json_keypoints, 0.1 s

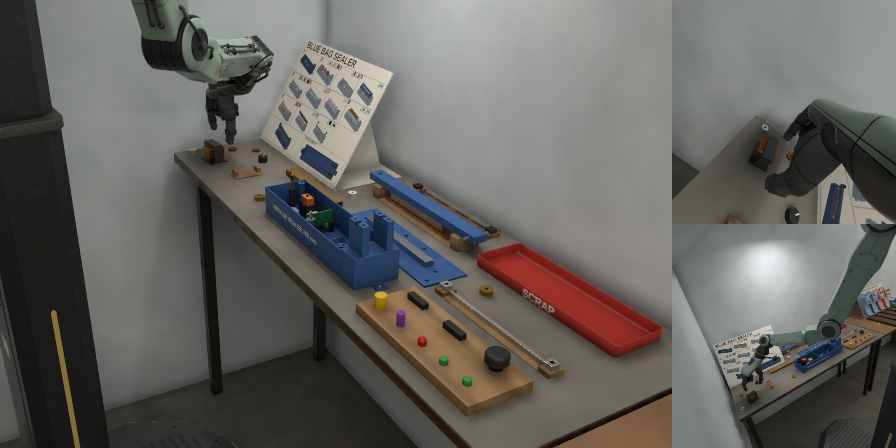R 448 439 87, 0 12 -99, 1 99 12, 45, tips 19 12 149, 19 100 150, 8 53 89, -14 48 80. Base. Camera -305 -1154 671, 51 74 -43, 83 -56 2
{"arm": {"points": [447.4, 424.8, 206.4, 447.3, 406.5, 83.4, 447.7, 471.3, 91.1], "thumb": [19.4, 12.1, 148.7], "index": [19.3, 100.1, 150.1], "middle": [8.3, 52.6, 89.4], "ring": [-13.6, 48.2, 79.9]}, "base": [0.0, 0.0, 0.000]}

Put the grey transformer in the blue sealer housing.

{"arm": {"points": [454.5, 443.5, 201.3, 456.4, 425.9, 78.2, 448.6, 490.4, 86.3], "thumb": [19.5, 11.9, 148.7], "index": [19.4, 100.0, 150.1], "middle": [8.3, 52.4, 89.2], "ring": [-13.6, 48.2, 80.0]}}
